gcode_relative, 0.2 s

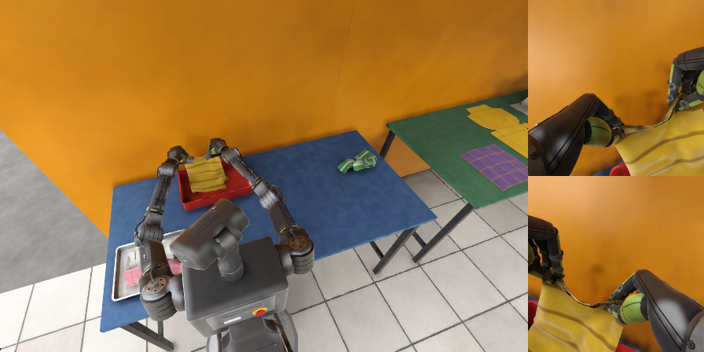R 784 -28 991, 48 33 -82, 86 2 51, 0, tips 16 39 125, 22 52 126, 7 50 126, -12 43 120, -28 49 109. L 779 106 997, 50 -30 -81, -85 -1 -52, 0, tips 15 -38 125, 22 -50 125, 4 -52 127, -12 -47 122, -28 -49 109. Base. Camera -270 -13 1909, 64 -19 -74, -30 -95 -2

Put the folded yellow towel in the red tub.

T1 G91 G1 X5.2 Y0.7 Z-10.8 A0.0 B-0.7 C0.3 S0.0
T2 G91 G1 X5.1 Y0.5 Z-10.9 A-0.4 B-1.0 C0.0 S0.0
